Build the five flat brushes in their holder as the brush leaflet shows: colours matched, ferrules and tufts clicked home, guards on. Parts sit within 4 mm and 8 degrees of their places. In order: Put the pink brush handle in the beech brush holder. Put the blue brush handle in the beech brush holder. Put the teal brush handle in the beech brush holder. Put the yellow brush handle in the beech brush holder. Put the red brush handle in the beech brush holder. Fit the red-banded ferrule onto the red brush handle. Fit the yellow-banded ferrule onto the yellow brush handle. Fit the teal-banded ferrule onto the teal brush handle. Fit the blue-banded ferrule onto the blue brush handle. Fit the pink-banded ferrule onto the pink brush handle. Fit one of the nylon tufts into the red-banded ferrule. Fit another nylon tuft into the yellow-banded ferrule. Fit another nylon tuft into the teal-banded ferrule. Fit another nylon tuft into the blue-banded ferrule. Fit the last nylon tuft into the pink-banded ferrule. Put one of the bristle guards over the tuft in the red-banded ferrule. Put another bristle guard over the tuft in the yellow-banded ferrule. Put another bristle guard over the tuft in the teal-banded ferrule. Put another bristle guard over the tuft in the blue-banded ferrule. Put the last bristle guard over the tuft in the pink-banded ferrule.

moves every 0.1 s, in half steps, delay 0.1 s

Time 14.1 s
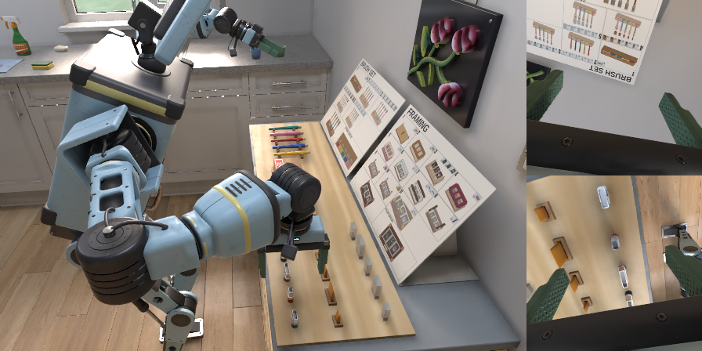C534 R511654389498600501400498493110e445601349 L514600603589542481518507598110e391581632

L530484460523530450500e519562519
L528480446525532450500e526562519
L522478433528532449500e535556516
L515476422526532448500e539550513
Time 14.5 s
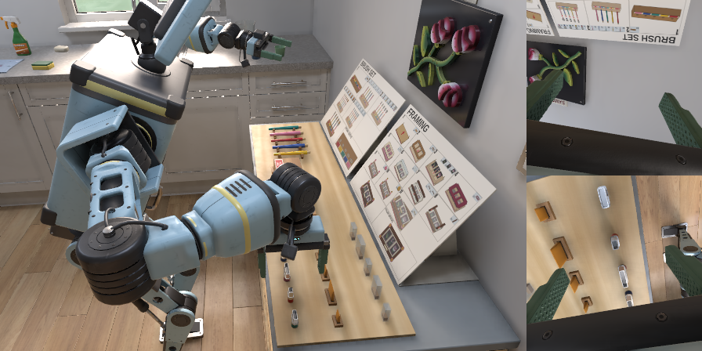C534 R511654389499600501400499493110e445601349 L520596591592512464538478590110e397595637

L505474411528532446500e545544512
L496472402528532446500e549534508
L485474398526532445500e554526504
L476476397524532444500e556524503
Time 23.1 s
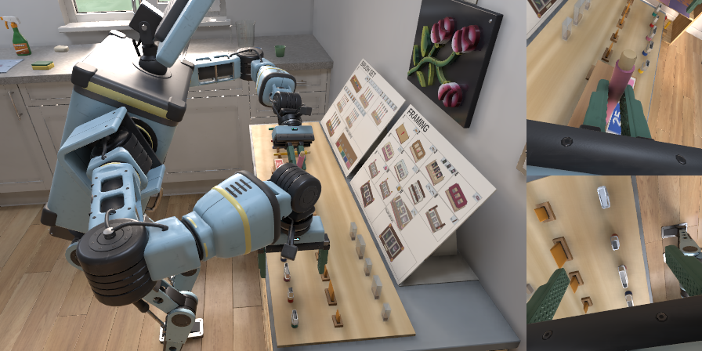C534 R511654389499600501400499493110e445600349 L521644467510552415402490483015e488609584

L499504442484514485500
L499500464490508489500
L499500483496504495500
hold
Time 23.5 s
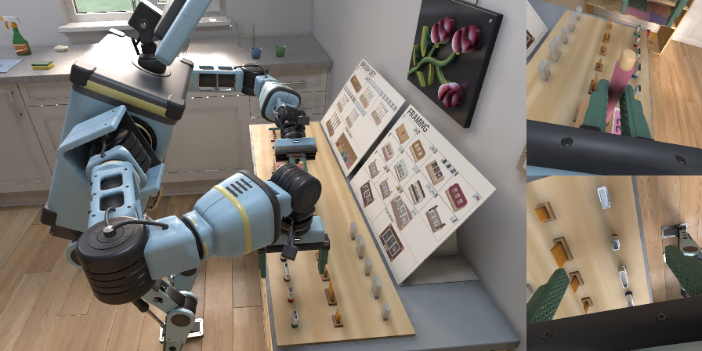C534 R511654389498600501400498493110e445600349 L520644456507542410400500493015e490617578

hold
L497510501
L496520500500502500500
L496524500
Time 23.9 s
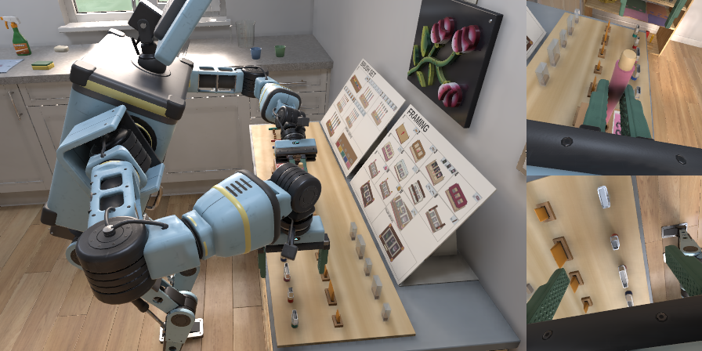C534 R511654389498600501400499493110e445600349 L520646456506542409400500493015e489619578

L498524499
L500532500
L500540500
L500532500
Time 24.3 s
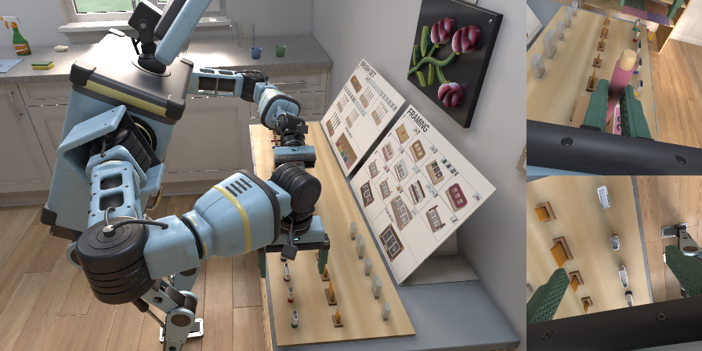C534 R511654389498600501400499493110e445600349 L519652456506542409400500494015e488624577

L500518500
L500508500
hold
hold
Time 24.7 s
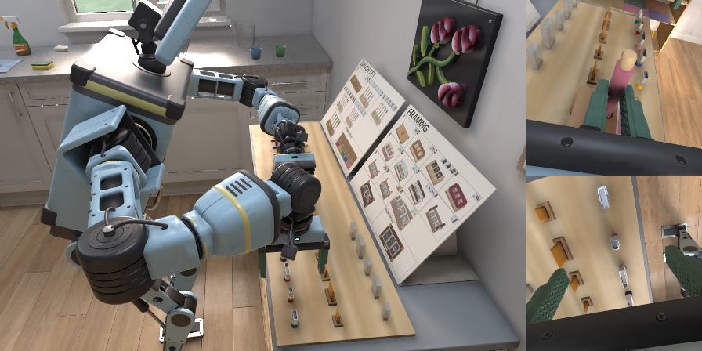C534 R511654389498600501400499493110e445600349 L519656456506542409400500494015e488626577

L500500500500500500521
hold
hold
hold
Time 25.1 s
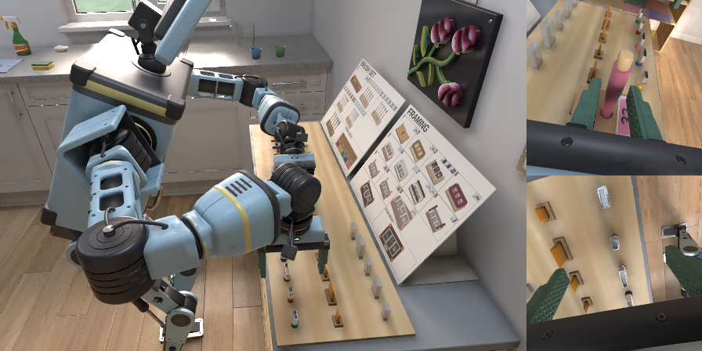C534 R511654389498600501400499493110e445600349 L520656456506542409400500494036e488626577

L500498504
L499490521
L499482542503498502500
L503486566511490512500
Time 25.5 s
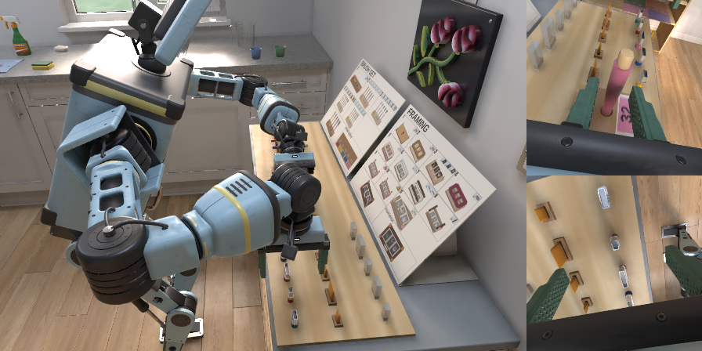C534 R511654388498600501400499493110e445600349 L519655459506542409400500493036e487624582

L505494581519480522500
L506502590525472531500e489410555
L507506595531466537500e486408543
L508506598534464539500e483420534
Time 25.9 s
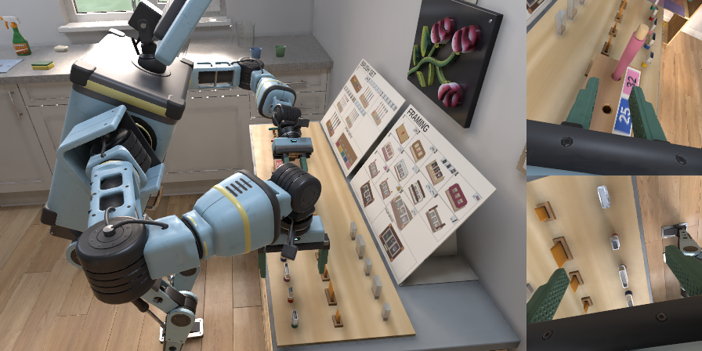C534 R511654389498600501400499493110e445600349 L521654477511557419404484475036e484606593

L507506600536464540500e482432529
L506506601535464542500e481444526
L504506600533464541500e483454520
L504504600534464539500
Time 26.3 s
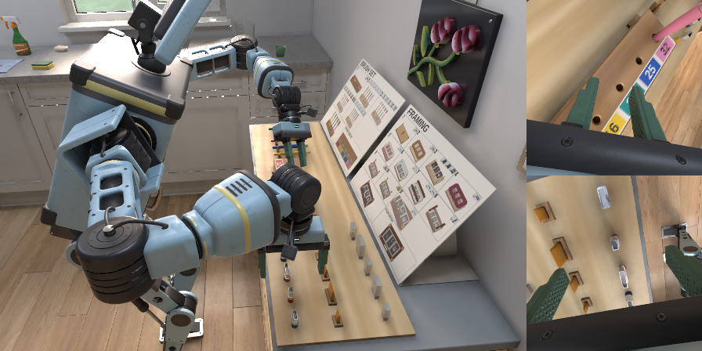C534 R511655389498600501400498493110e445600349 L522655500510580440424468444036e480593600

L503506602536464540500
L501506601536464540500
L500506600536466540500
L500508600535466542500e498476492
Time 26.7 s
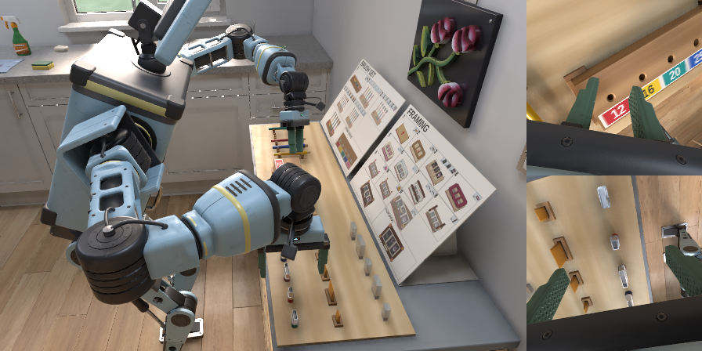C534 R511654389499600501400499493110e445600349 L523656522498594465453468418036e477587601

L500512600533464541500
L499514597534464539500
L497518593534466539500
L497526579531470537500
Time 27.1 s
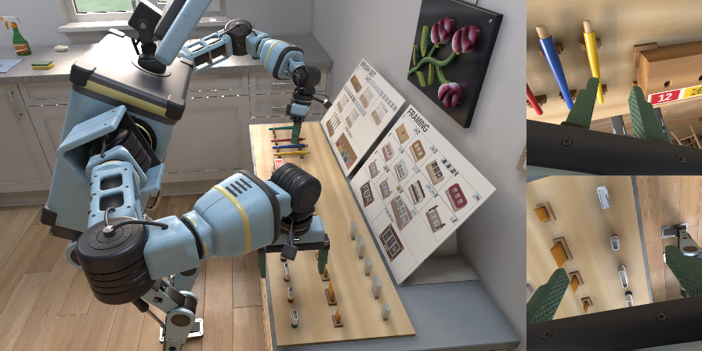C534 R511654389498600501400499493110e445600349 L522658544476596486486482403036e478586599

L497532560525474531500
L497532534519482522500
L497524512513490513500
L498514503506494506500
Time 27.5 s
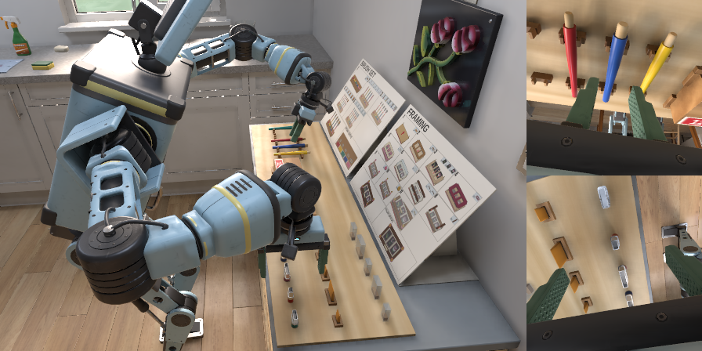C534 R511654389498600501400499493110e445600349 L522665555459591496506498400036e482590595

L500504500502498501500
hold
hold
L500518500
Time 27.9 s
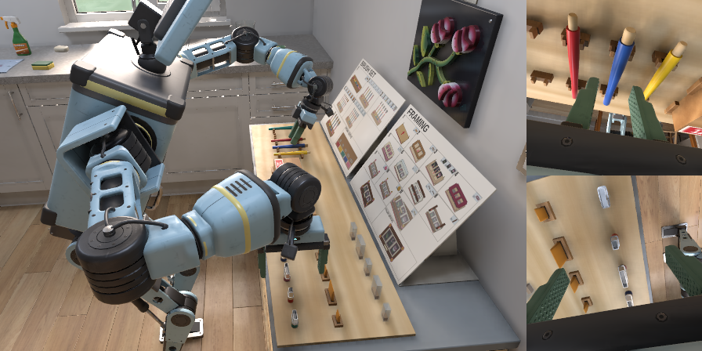C534 R511654389498600501400499493110e445600349 L522666555458591497507500400036e482590594

L500534500
L499536502
L502526501
L500518500
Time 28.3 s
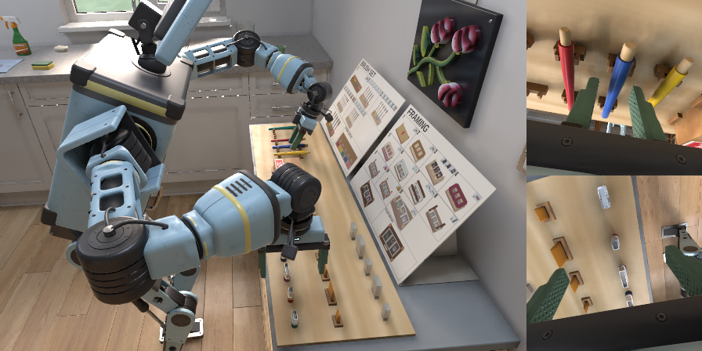C534 R511654389498600501400499493110e445600349 L522672556458590497507500400036e483594594

L500508500501500498464
hold
L500500500500500500500
hold
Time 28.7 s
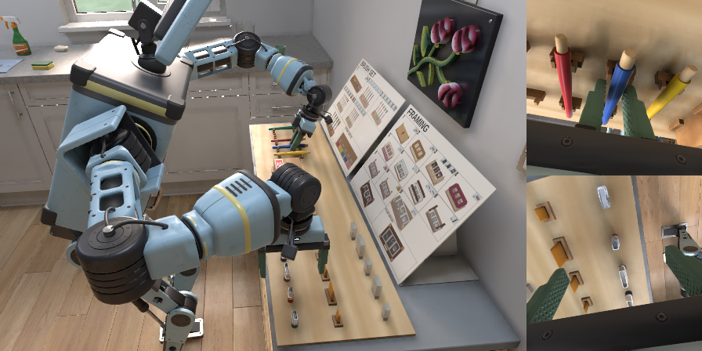C534 R511654389498600501400499493110e445600349 L522673556458591497507501400014e483594594

hold
hold
L500496500
L503480499498502499500
L502460497494506494500e488470511
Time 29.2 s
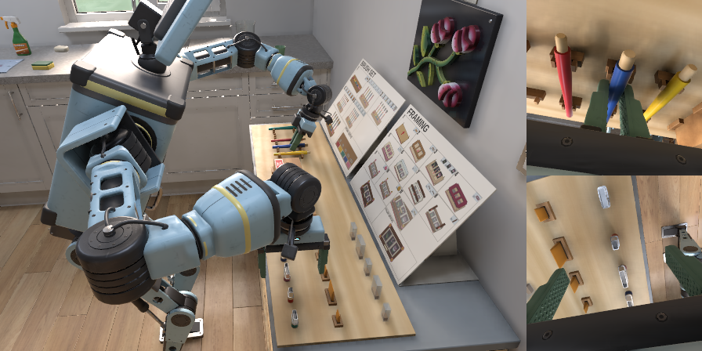C534 R511654389498600501400499493110e445600349 L522672555458591497506500400014e483594594

L502438489485518483500
L505426477474528471500
L507426457468532465500
L504436438469534463500
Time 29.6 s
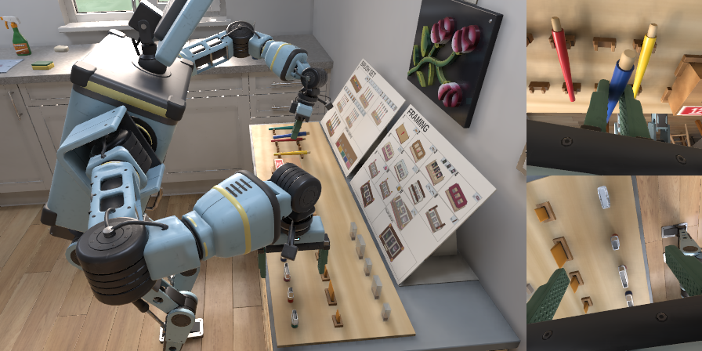C534 R511654389499600501400499493110e445601349 L523657550475596487486483402014e477585602

L502450423467534462500
L502462413466534464500
L500474405466534464500e493504510
L499484402467536462500e501508503
